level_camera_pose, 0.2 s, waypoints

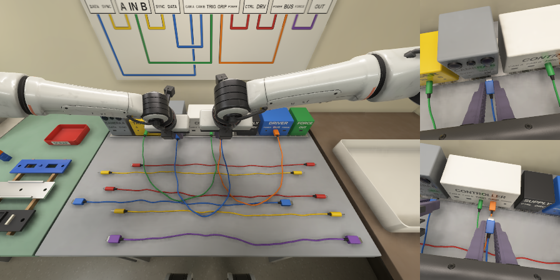R 39 388 377, 0 86 50, 100 0 0, 17. L -129 448 429, 0 87 49, 100 0 -1, 17. Base. Head 0 48. Camera 499, 0 74 67, 100 0 0
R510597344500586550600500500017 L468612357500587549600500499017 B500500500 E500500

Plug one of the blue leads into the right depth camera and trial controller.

R510597344500586550600500500000 L468612357500587549600500499000
